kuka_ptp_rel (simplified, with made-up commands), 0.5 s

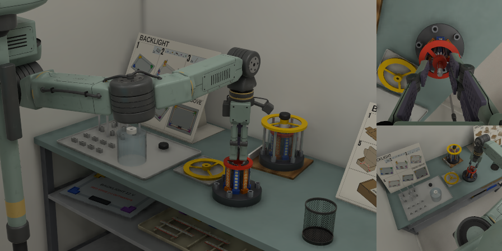R joints 86 95 -88 87 -85 92 57, 647 -383 139, 1 -1 -100, -82 -57 0, 35. Torso joints 587. Camera -604 -1301 827, 70 61 -37, 67 -75 2

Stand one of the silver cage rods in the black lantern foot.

PTP_REL {A1 -4.65, A2 3.20, A3 3.81, A4 8.78, A5 4.23, A6 2.51, A7 19.66}
